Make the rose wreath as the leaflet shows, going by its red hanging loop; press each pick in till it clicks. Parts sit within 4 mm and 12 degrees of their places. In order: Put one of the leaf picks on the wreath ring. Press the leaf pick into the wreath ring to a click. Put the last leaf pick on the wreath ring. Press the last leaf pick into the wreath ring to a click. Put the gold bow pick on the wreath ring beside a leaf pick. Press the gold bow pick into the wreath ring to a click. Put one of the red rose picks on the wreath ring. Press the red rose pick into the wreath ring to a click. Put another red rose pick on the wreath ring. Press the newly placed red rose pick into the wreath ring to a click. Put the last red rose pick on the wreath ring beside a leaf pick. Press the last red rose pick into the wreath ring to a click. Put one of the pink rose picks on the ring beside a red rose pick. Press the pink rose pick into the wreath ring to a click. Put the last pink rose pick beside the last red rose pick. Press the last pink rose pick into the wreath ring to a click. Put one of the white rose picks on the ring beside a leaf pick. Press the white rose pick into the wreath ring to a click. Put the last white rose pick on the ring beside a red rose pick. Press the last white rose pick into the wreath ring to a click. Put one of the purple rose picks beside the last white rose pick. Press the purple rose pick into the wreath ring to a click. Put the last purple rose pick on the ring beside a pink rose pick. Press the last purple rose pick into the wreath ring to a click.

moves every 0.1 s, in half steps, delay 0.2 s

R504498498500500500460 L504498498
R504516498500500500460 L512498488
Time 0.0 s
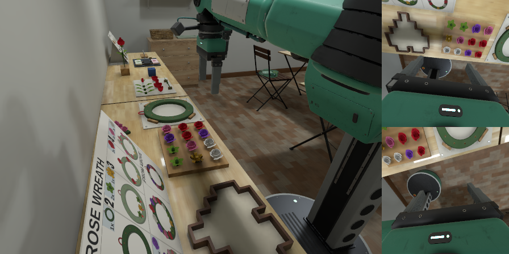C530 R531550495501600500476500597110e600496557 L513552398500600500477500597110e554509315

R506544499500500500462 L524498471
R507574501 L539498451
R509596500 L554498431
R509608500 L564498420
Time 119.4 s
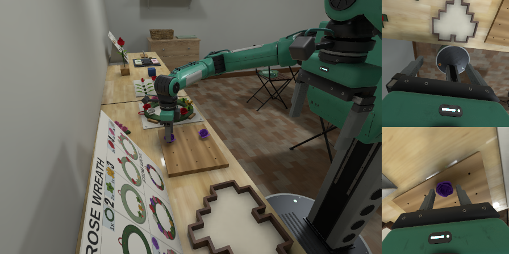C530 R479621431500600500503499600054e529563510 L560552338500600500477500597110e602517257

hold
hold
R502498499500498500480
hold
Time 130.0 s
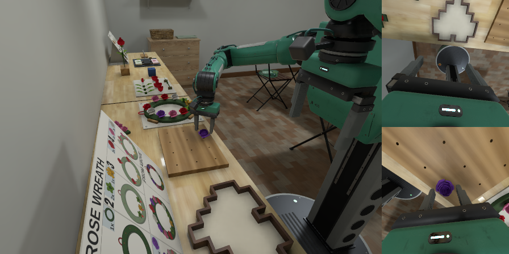C530 R514620441500600500406500534054e542560530 L560552338500600500477500597110e602517257

R503508501
hold
hold
R502498499500500500480
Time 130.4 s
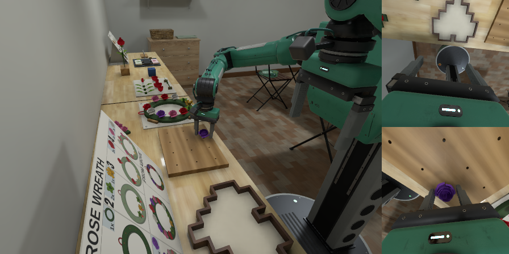C530 R514624441500600500406500534054e542562530 L560552338500600500477500597110e602517257

hold
hold
R501498502
hold
hold
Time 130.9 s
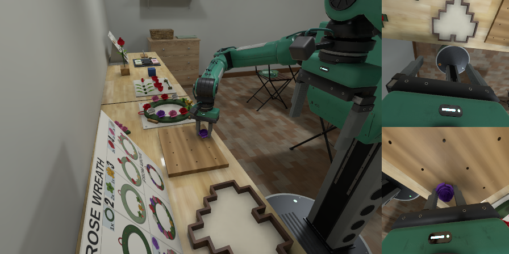C530 R514624441500600500406500534039e542562530 L560552338500600500477500597110e602517257

hold
R502470499
R501440502
R491418513
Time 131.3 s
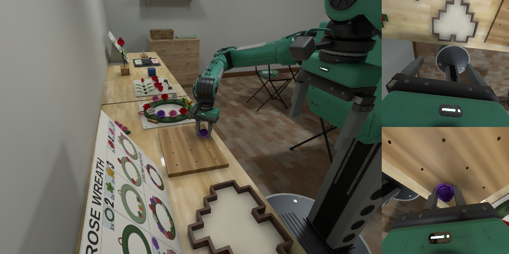C530 R514622441500600500406500534039e542561530 L560552338500600500477500597110e602517257

R477412526e500456515
R456430547
R436456567500498500500
R427478576
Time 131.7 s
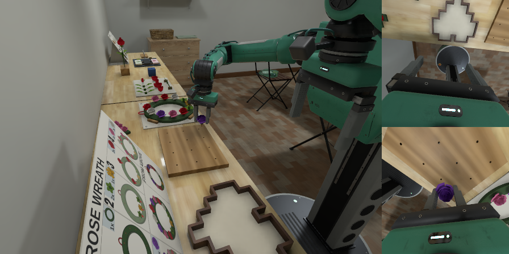C530 R509605447500600500406500534039e543553534 L560552338500600500477500597110e602517257

R424492579
R424498579
R426498578
R424498579
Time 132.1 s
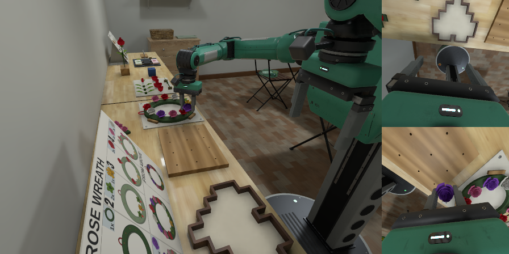C530 R492603464500600499406501533039e548550539 L560552338500600500477500597110e602517257

R424498579501498502500
R425498576e493494494
R425498576e486490489
R423498577
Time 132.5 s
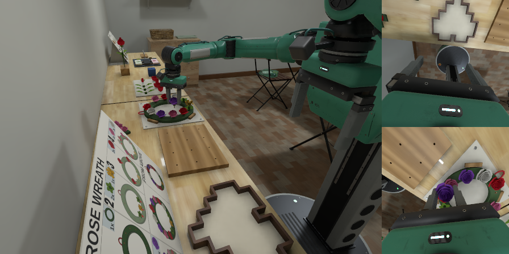C530 R476603481501600499405501532039e548549540 L560552338500600500477500597110e602517257

R423498577501498502500
R425498576
R425498576
R425498576
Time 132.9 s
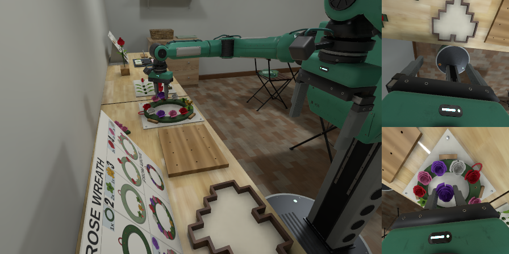C530 R459603498501600499405501531039e544549536 L560552338500600500477500597110e602517257

R426498574
R440498561
R458496542
R479496521503498501500
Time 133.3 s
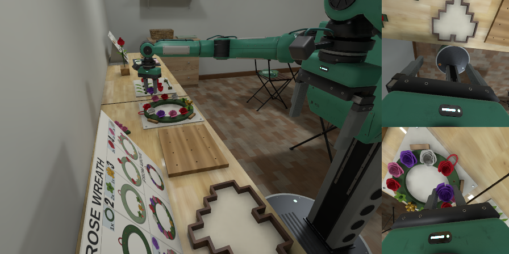C530 R443603514501600499405501531039e536548526 L560552338500600500477500597110e602517257

R494496505
R502498499
hold
hold
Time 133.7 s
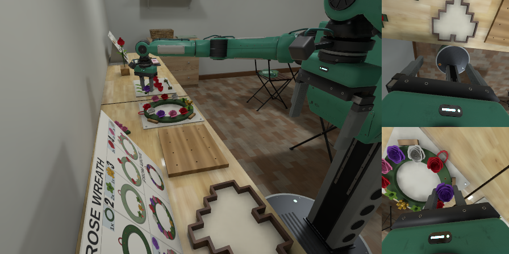C530 R440603517500600500405500530039e534547523 L560552338500600500477500597110e602517257

hold
R503496497
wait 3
R502532499
R502566499e496520486
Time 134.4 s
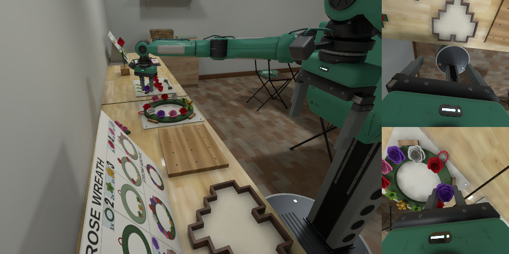C530 R440603517500600500405500530039e534548523 L560552338500600500477500597110e602517257

R502568499e498526486
R502548499e496522486
R502534499
R504524500
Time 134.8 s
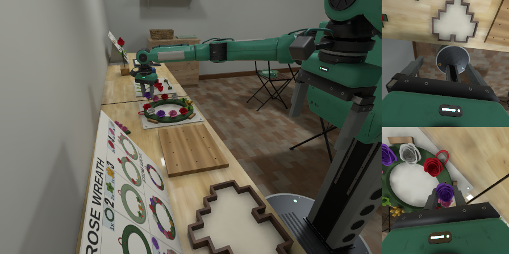C530 R440615516500600500405501531039e533552521 L560552338500600500477500597110e602517257

R504518498
R502518499
R502510499
R504502498
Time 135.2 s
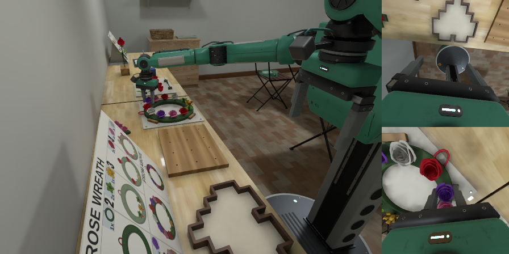C530 R440621517500600500405500530039e533555520 L560552338500600500477500597110e602517257

hold
hold
hold
hold
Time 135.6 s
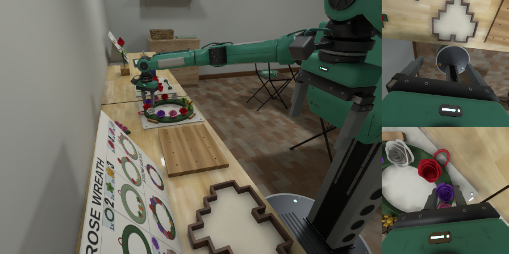C530 R440622517500600500405500530039e533555520 L560552338500600500477500597110e602517257

R502496499500500500510
R502496499501500502509
hold
R504498500500500500500
R504482498
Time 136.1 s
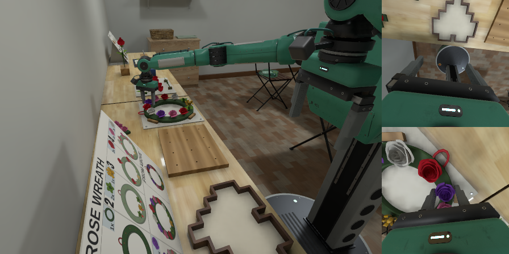C530 R440622517500600500405500531048e533555521 L560552338500600500477500597110e602517257

R502452499
R503442501
R504462500
R506486499
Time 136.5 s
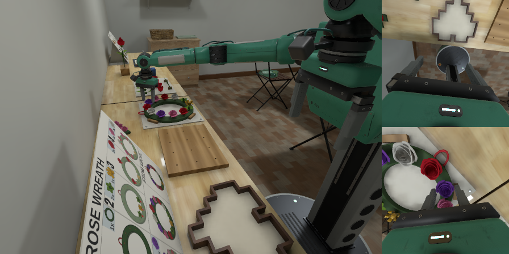C530 R440615517500600500405500530048e534552522 L560552338500600500477500597110e602517257

R504496498
hold
R502496499500500500460
R504496498500500500460
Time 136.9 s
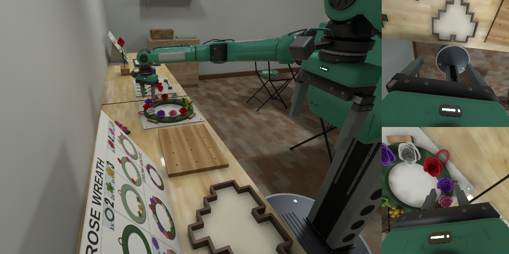C530 R440613517500600500405500530048e534552523 L560552338500600500477500597110e602517257

R504498498500500500460
R502498499500500500472
hold
hold
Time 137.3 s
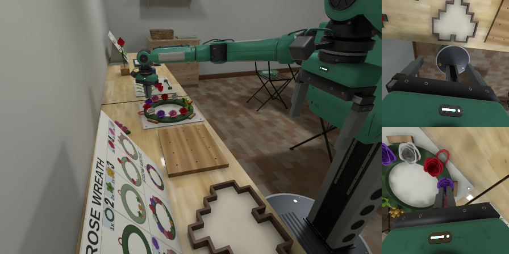C530 R440613517500600500405500531000e534552522 L560552338500600500477500597110e602517257

R504498500
R504506500
R504516498
R501522497
R502528499
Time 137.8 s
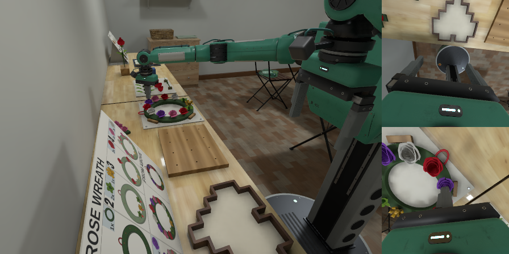C530 R441614517500600500405500531000e534552522 L560552338500600500477500597110e602517257

R502530499
hold
hold
hold
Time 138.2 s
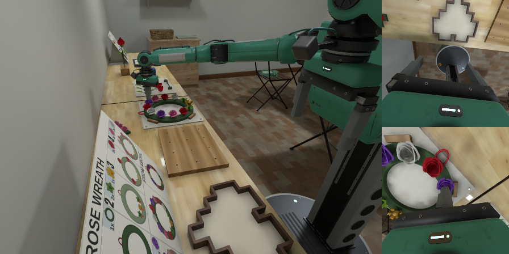C530 R441615517499600500405499531000e533553521 L561552337500600500477500597110e602517257

R502504499
R504476500500500500540
R512434501498500501540e508468523
R528398507498500501540
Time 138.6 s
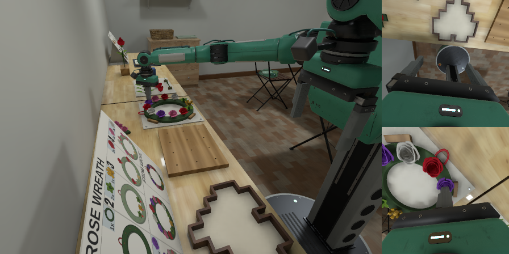C530 R440614517500600500405500530000e534552522 L560552338500600500477500597110e602517257

R554398512500500500540
R578418521500500500540
R589436525500500500540
R591446524499500498522
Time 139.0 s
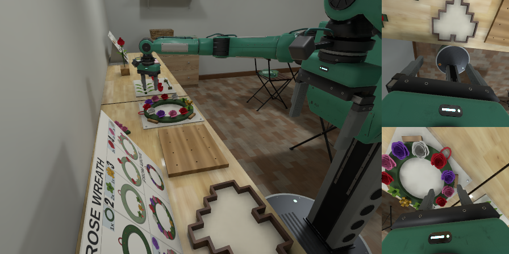C530 R446598518500600500405500531068e539546531 L560552338500600500477500597110e602517257

R575458520
R552470513
R528486504
hold
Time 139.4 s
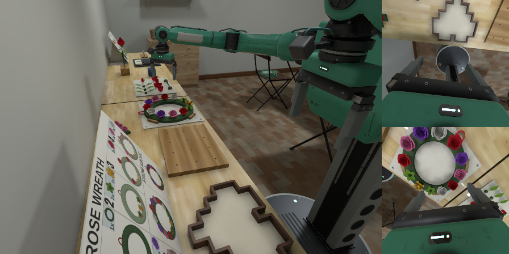C530 R465586524499600500405499530110e556542547 L560552338500600500477500597110e602517257

hold
R502496499
hold
hold
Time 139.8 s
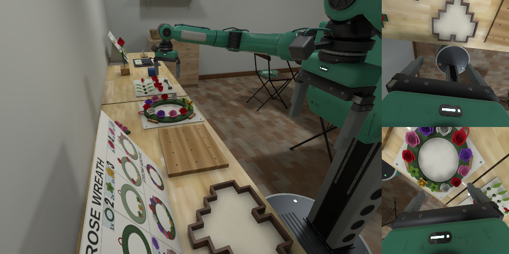C530 R467585524500600500405500530110e557542548 L560552338500600500477500597110e602517257

hold
R502496499
hold
hold
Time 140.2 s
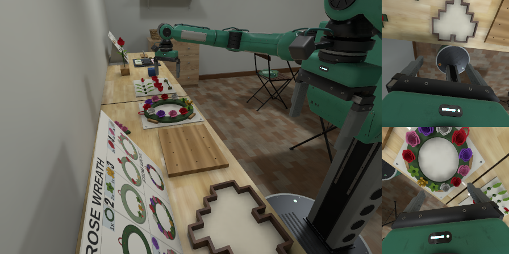C530 R467585524500600500405500531110e557542548 L560552338500600500477500597110e602517257

hold
hold
hold
hold
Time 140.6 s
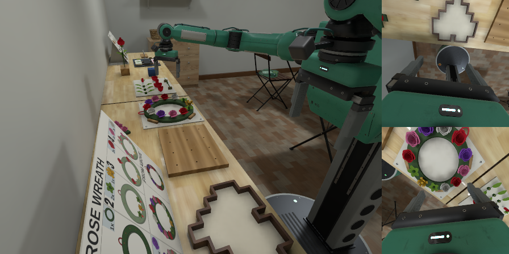C530 R467585524500600500405500531110e557542548 L560552338500600500477500597110e602517257

hold
hold
hold
hold
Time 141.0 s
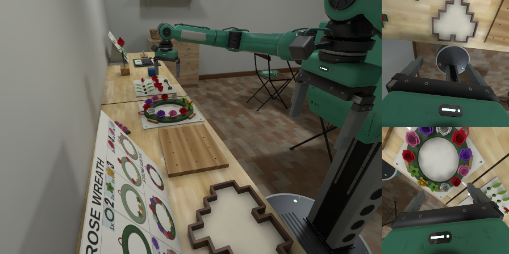C530 R467585524500600500405500531110e557542548 L560552338500600500477500597110e602517257

done
